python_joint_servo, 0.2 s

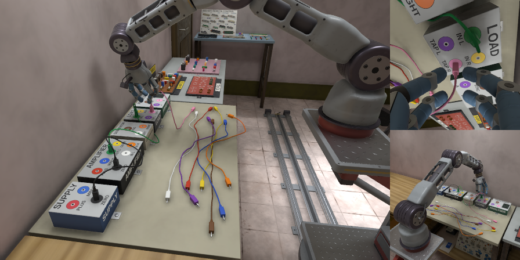R joints 3 59 61 -23 69 25, 946 -134 130, -14 -36 -92, 94 -33 -2, 20, tips 18 -18 146, 18 18 147, -18 19 147, -18 -19 146. Torso joints 467. Base. Camera 659 776 514, 9 -86 -49, -99 -11 2
arm.servo_j([0.060, 1.023, 1.065, -0.402, 1.213, 0.445])
arm.gripper.move(0.020)
arm.move_thumb(0.018, -0.018, 0.146)
arm.move_index(0.018, 0.018, 0.147)
arm.move_middle(-0.018, 0.019, 0.147)
arm.move_ring(-0.018, -0.019, 0.146)
torso.move(0.467)
base.move(0.000, 0.000, 0.000)

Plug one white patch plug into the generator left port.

arm.servo_j([0.067, 1.011, 1.000, -0.358, 1.322, 0.264])
arm.move_thumb(0.018, -0.018, 0.147)
arm.move_middle(-0.018, 0.018, 0.147)
arm.move_ring(-0.018, -0.018, 0.146)
